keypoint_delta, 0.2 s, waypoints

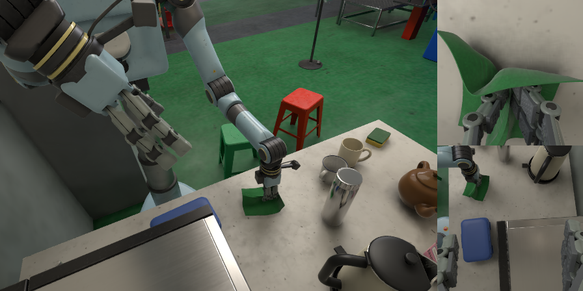R -89 225 284, 51 85 15, 37 -6 -93, 104. L 126 744 535, 0 100 0, 26 0 -97, 3. Camera 768, -5 67 74, 100 7 0

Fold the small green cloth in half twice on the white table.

R500500500502500496499500505 L500513500499500503502500494
